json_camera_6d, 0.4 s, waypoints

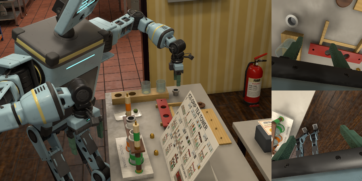R -170 184 1220, 6 87 48, -67 39 -63, 110. L 235 -54 1962, 5 87 49, 10 48 -87, 66. Base. Camera 1055, -6 -87 -48
{"right": {"position": [-0.170, 0.184, 1.220], "rotation": [0.739, 0.288, -0.609, -0.672, 0.390, -0.630], "gripper": 0.110}, "left": {"position": [0.235, -0.054, 1.962], "rotation": [0.994, -0.094, 0.065, 0.102, 0.481, -0.871], "gripper": 0.066}, "base": [0.000, 0.000, 0.000]}

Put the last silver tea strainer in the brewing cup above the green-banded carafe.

{"right": {"position": [-0.170, 0.184, 1.221], "rotation": [0.739, 0.288, -0.609, -0.672, 0.389, -0.631], "gripper": 0.110}, "left": {"position": [0.244, -0.053, 2.068], "rotation": [0.972, -0.159, 0.172, 0.228, 0.467, -0.855], "gripper": 0.066}, "base": [0.000, 0.000, 0.000]}
